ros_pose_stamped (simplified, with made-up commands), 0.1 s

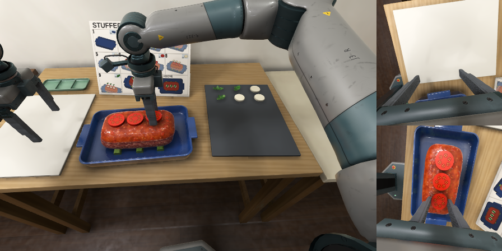R 556 43 118, 0 -1 -100, 100 -8 0, 52. L 595 402 97, 0 0 -100, 100 -8 0, 128. Base. Head -9 49. Camera 133 -8 547, 64 -10 -76, -15 -99 0
right_pose: {position: {x: 0.5555, y: 0.0425, z: 0.1177}, orientation: {x: 0.733, y: 0.680, z: -0.003, w: 0.003}}
right_gripper: {position: 0.0518}
left_pose: {position: {x: 0.5953, y: 0.4025, z: 0.0971}, orientation: {x: -0.735, y: -0.678, z: 0.003, w: 0.000}}
left_gripper: {position: 0.1277}
base: {forward: 0.0000, left: 0.0000, turn_left: 0.000}
head: {pan: -0.151, tilt: 0.863}

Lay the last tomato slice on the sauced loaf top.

right_pose: {position: {x: 0.5549, y: 0.0432, z: 0.1142}, orientation: {x: 0.733, y: 0.680, z: -0.001, w: 0.001}}
right_gripper: {position: 0.0512}
left_pose: {position: {x: 0.5951, y: 0.4019, z: 0.0974}, orientation: {x: -0.735, y: -0.678, z: 0.002, w: 0.000}}
